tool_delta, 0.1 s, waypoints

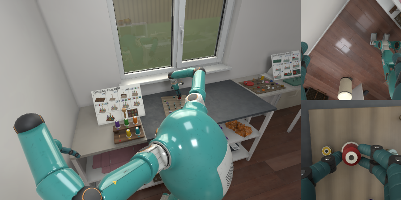R 241 821 1290, 33 94 3, 9 0 -100, 22, tips 0 -20 145, 12 19 146, -12 18 146. L -383 533 340, 0 100 0, 60 0 80, 126, tips 0 75 145, 12 -74 147, -12 -74 147. Base. Camera 892, -3 56 83, 100 6 0

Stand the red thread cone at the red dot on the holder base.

R471557425504500488485t500513495i500489496m500489496 L500500500 B500500500
